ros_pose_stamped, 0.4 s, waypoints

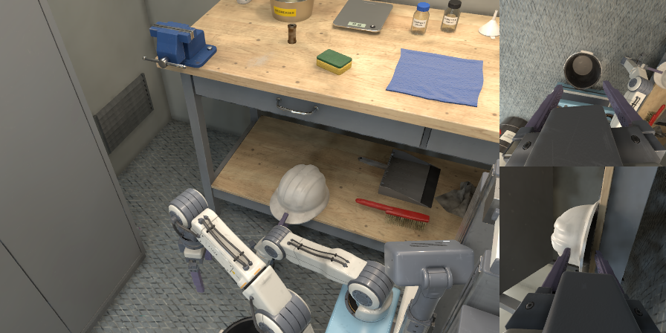R 675 -507 8, -8 -95 31, -2 -31 -95, 48. L 653 73 478, 0 0 -100, 29 -96 0, 80. Camera 239 538 1420, 35 -62 -70, -90 -43 -6
right_pose: {position: {x: 0.6750, y: -0.5065, z: 0.0077}, orientation: {x: -0.026, y: -0.588, z: 0.808, w: 0.034}}
right_gripper: {position: 0.0480}
left_pose: {position: {x: 0.6534, y: 0.0731, z: 0.4778}, orientation: {x: 0.989, y: 0.149, z: 0.000, w: 0.001}}
left_gripper: {position: 0.0800}

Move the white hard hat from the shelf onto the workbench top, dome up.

right_pose: {position: {x: 0.6746, y: -0.5082, z: 0.0076}, orientation: {x: -0.026, y: -0.588, z: 0.808, w: 0.033}}
right_gripper: {position: 0.0080}
